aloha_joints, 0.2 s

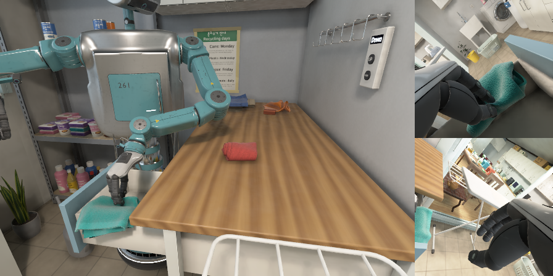R joints 57 73 -48 120 74 -45 10, 506 -260 1007, 22 16 -96, 79 55 27, 28, tips 15 25 124, 21 68 126, 5 68 126. L joints 58 16 -90 94 2 -61 75, 497 -42 783, 22 -10 -97, -90 36 -24, 2, tips 16 -35 125, 22 -53 126, 4 -52 127. Torso joints 292. Base. Camera 1049 116 1163, -92 18 -36, 19 98 -2
[1.018, 0.276, -1.568, 1.637, 0.038, -1.062, 1.316, 0.02, 0.016, -0.035, 0.125, 0.022, -0.053, 0.126, 0.004, -0.052, 0.127, 0.992, 1.280, -0.838, 2.089, 1.289, -0.781, 0.171, 0.29, 0.015, 0.025, 0.124, 0.021, 0.068, 0.126, 0.005, 0.068, 0.126, 0.292, 0.000, 0.000, 0.000]

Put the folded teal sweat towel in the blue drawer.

[1.005, 0.288, -1.597, 1.650, 0.030, -1.069, 1.339, 0.00, 0.020, -0.074, 0.105, 0.019, -0.026, 0.112, 0.005, -0.036, 0.118, 0.993, 1.281, -0.837, 2.090, 1.289, -0.783, 0.172, 0.29, 0.015, 0.026, 0.124, 0.021, 0.068, 0.125, 0.005, 0.068, 0.126, 0.292, 0.000, 0.000, 0.000]
